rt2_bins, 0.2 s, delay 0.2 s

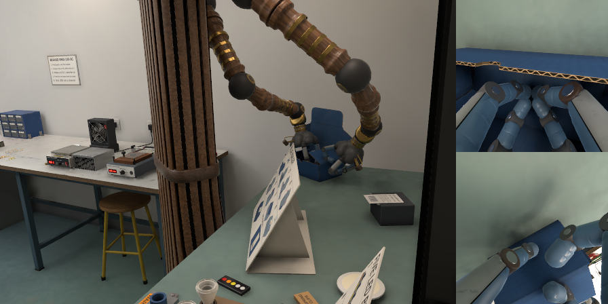R 524 -131 40, -25 54 -80, -42 69 59, 16, tips 0 0 179, 34 0 132, -1 35 131, -100 -1 179. L 499 15 24, 6 -33 -94, -82 53 -24, 8, tips 0 13 178, 15 0 178, 0 -15 179, -13 1 178. Base. Camera -516 -1514 629, 35 90 -27, 92 -38 -5

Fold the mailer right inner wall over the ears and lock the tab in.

0 128 128 128 128 127 129 235 128 128 128 128 128 128 128 128 128 128 128 128 128 128 128 128 128 128 235 128 132 129 128 128 128 128 128 128 126 129 129 128 128 128
